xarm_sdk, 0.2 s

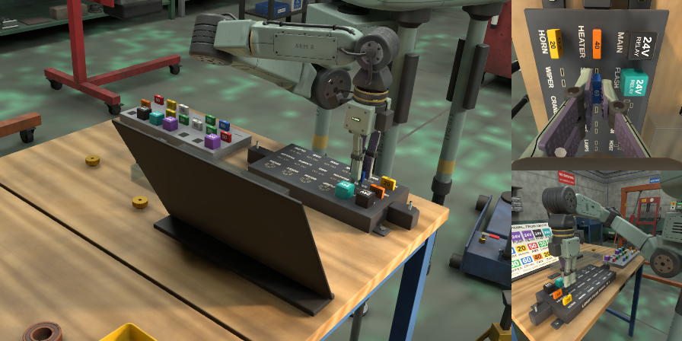R 380 358 938, 1 0 -100, 93 37 1, 8. Base. Camera 1104 1175 1487, -45 -76 -47, -87 49 5
arm.set_servo_cartesian([379.8, 357.7, 938.2, 179.6, -0.1, 111.8])
arm.set_gripper_position(55)
base.move(0.0, 0.0, 0.0)

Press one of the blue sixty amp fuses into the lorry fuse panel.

arm.set_servo_cartesian([379.8, 357.6, 929.7, 179.6, 0.0, 111.8])
arm.set_gripper_position(0)
base.move(0.0, -0.1, 0.0)
